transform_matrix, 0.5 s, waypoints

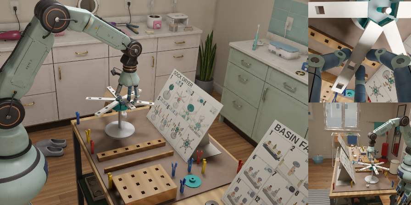R 493 47 219, -3 -1 -100, 100 -1 -3, 26, tips 0 -24 147, 17 10 146, -16 10 146. Base. Camera 5 -1126 910, 41 78 -48, 90 -44 6
matrix: 0.006 0.999 -0.032 0.493 1.000 -0.007 -0.005 0.047 -0.005 -0.032 -0.999 0.219; gripper: 0.026; thumb: 0.000 -0.024 0.147; index: 0.017 0.010 0.146; middle: -0.016 0.010 0.146
base: 0.000 0.000 0.000

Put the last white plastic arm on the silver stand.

matrix: 0.015 1.000 -0.020 0.493 1.000 -0.014 0.027 0.045 0.027 -0.020 -0.999 0.216; gripper: 0.010; thumb: 0.000 -0.017 0.145; index: 0.016 0.006 0.145; middle: -0.015 0.006 0.145
base: 0.001 0.000 0.000
